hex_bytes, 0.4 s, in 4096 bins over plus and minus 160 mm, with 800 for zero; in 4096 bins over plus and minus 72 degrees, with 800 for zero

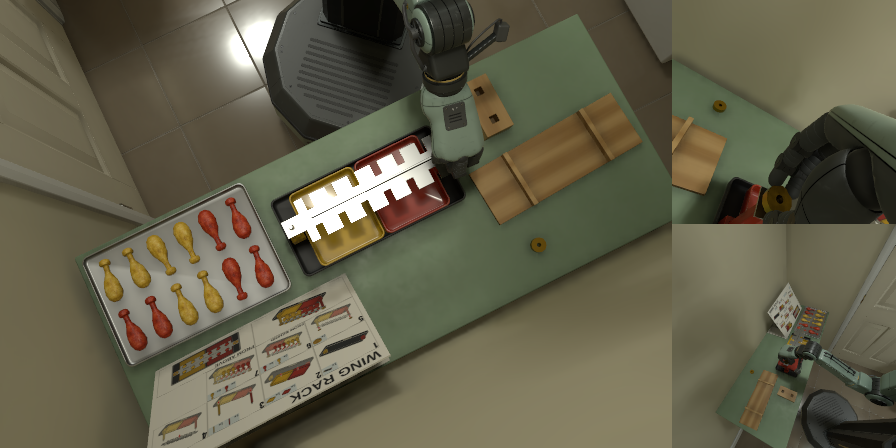R 188 1009 256, 0 100 0, 26 0 -96, 22, tips 18 36 149, 31 77 150, 8 77 149, -13 50 70. Base. Camera 2028, -1 99 12, 100 1 0

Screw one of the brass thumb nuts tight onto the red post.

8088008028047FCB38EFA80C7F780A800800800800800800800800800800800800
